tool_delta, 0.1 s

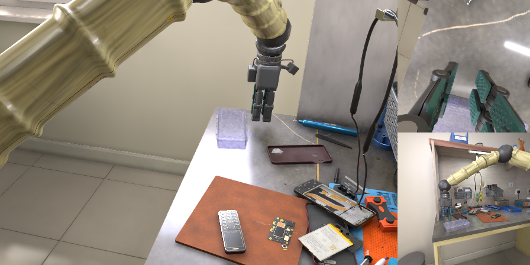R 176 516 935, -3 100 0, -6 0 -100, 29. Camera 563, 0 53 85, 100 0 0

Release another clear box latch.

R497498505500498500500
